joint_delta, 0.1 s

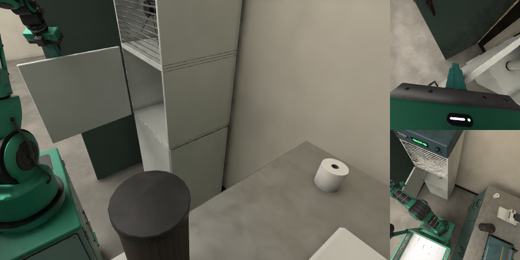R joints -56 17 23 103 21 35 8, 493 542 985, 25 35 -90, 80 -60 -1, 0. Camera 402 -649 1319, 47 67 -57, 82 -58 0

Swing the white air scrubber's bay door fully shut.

R527444503574492490550500
